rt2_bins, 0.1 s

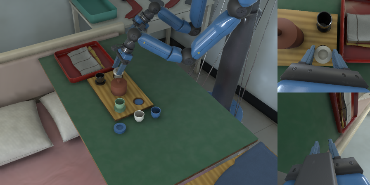R 502 -236 87, 67 0 -75, 75 0 67, 33. L 651 70 64, 44 7 -89, 14 -99 -1, 57. Base. Camera 884 1376 1097, -20 -71 -67, -97 25 2

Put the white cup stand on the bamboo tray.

0 128 128 128 128 128 128 167 129 128 125 128 128 128 116 128 128 128
